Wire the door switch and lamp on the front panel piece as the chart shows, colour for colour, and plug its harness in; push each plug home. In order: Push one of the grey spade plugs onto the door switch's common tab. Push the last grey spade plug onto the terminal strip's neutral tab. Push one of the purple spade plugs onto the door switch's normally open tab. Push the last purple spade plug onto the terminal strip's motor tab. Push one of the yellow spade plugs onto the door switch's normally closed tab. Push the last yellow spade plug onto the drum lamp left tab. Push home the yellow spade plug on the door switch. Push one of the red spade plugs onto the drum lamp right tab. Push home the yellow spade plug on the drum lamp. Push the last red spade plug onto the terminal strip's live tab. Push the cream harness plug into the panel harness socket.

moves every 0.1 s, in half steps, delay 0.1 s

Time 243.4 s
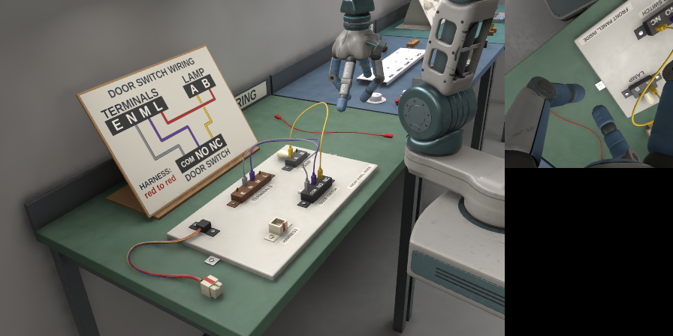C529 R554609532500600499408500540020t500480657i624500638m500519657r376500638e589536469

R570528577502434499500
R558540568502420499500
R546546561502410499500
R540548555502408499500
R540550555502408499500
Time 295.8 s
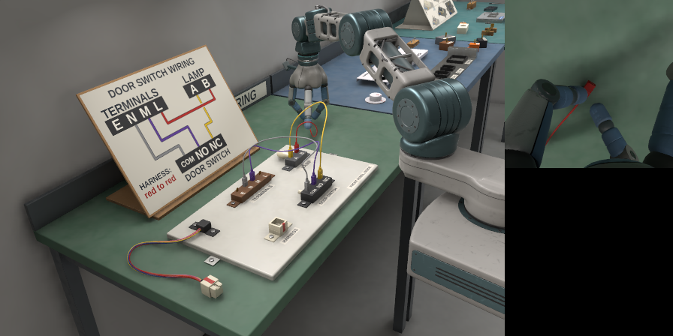C529 R530648600499600500599500487012t500484657i624500638m500515658r376500638e557573533

hold
hold
hold
hold
hold
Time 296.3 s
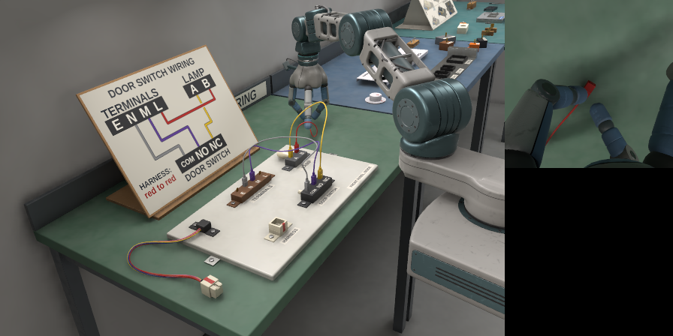C529 R530648600500600500599500487012t500484657i624500638m500515658r376500638e557573533

hold
hold
hold
R503500501500488500500t500502499m500496498
R504500502500476500500t500510495i496500504m500483491r504500504
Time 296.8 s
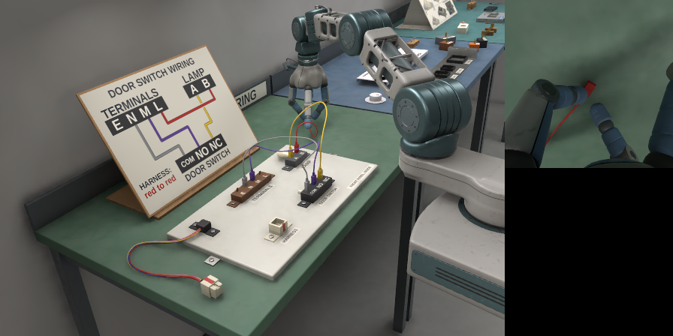C529 R530648600499600500599500487012t500484657i624500638m500515658r376500638e557573533

R505502501500472500500t500504498i499500501m500492496r501500501
R504502502500472500500t500511494i495500504m500482489r505500504
R501504502500482500500t500512493i493500506m500483488r507500506
R500506500t500506497m500491495
Rt500496504i505500496m500509505r495500496
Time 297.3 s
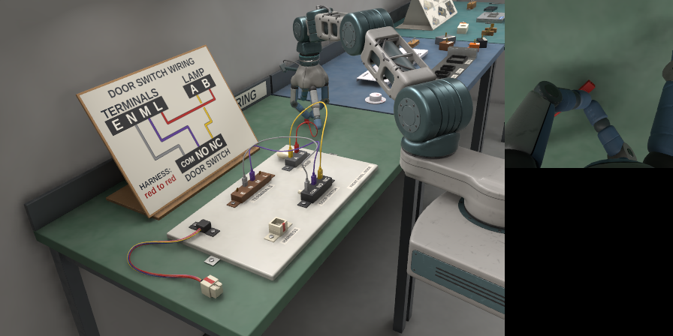C529 R531648600500600500600500508000t500491654i618500643m500505652r382500643e558573534

R500504500t500495502i505500496m500506503r495500496
R498504501t500497501i503500497m500504502r497500497
R496502500t500497501i503500497m500505502r497500497
R493502500t500498502
R493502500t500498503i503500497
